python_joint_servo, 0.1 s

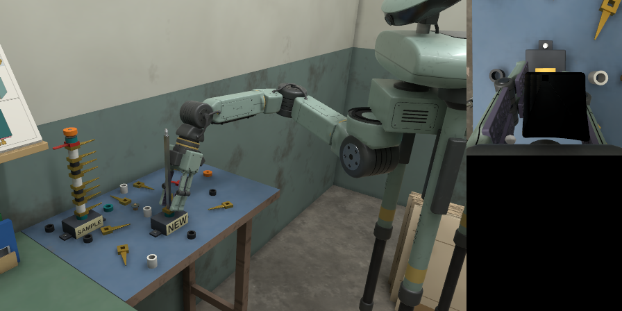R joints 62 98 -85 112 -76 66 169, 734 48 75, 22 38 -90, 87 -50 0, 38. Torso joints 592. Base. Camera 481 966 608, 9 -92 -39, -99 -11 3
arm.servo_j([1.087, 1.709, -1.492, 1.953, -1.326, 1.147, 2.948])
arm.gripper.move(0.038)
torso.move(0.592)
base.move(0.000, 0.000, 0.000)

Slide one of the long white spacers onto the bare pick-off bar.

arm.servo_j([1.124, 1.714, -1.473, 1.965, -1.305, 1.162, 2.925])
